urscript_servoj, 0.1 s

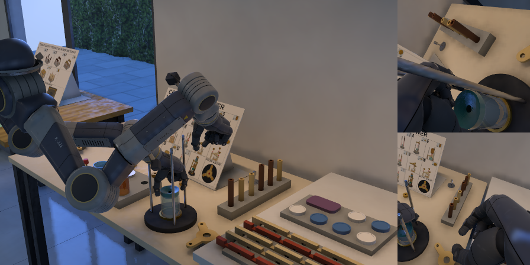R joints 73 58 -41 84 80 -98 -7, 462 -402 317, -7 42 -90, 99 17 0, 6, tips 16 31 122, 16 61 123, 6 43 73, -10 40 65, -21 39 58. L joints -70 52 37 45 -60 -67 36, 488 -204 104, 4 21 -98, -98 19 0, 45, tips 15 -6 124, 15 -87 126, 6 -43 74, -10 -40 65, -21 -39 60. Torso joints 585. Base. Camera -213 -1317 772, 55 76 -35, 80 -59 -2
servoj([1.2788, 1.0116, -0.7109, 1.4610, 1.3941, -1.7027, -0.1283]) # right
rq_move(239) # right
set_thumb([0.016, 0.031, 0.122]) # right
set_index([0.016, 0.061, 0.123]) # right
set_middle([0.006, 0.043, 0.073]) # right
set_ring([-0.010, 0.040, 0.065]) # right
set_little([-0.021, 0.039, 0.058]) # right
servoj([-1.2158, 0.9108, 0.6474, 0.7868, -1.0429, -1.1609, 0.6278]) # left
rq_move(136) # left
set_thumb([0.015, -0.006, 0.124]) # left
set_index([0.015, -0.087, 0.126]) # left
set_middle([0.006, -0.043, 0.074]) # left
set_ring([-0.010, -0.040, 0.065]) # left
set_little([-0.021, -0.039, 0.060]) # left
set_torso([0.585])
set_base([0.000, 0.000, 0.0000])

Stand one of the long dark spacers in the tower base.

rq_move(202) # right
set_thumb([0.015, 0.022, 0.124]) # right
set_index([0.015, 0.071, 0.125]) # right
set_middle([0.006, 0.044, 0.073]) # right
set_ring([-0.010, 0.040, 0.066]) # right
set_little([-0.021, 0.039, 0.059]) # right
servoj([-1.2238, 0.9223, 0.6457, 0.8221, -1.0352, -1.1926, 0.5971]) # left
set_index([0.015, -0.088, 0.126]) # left
set_ring([-0.010, -0.040, 0.066]) # left
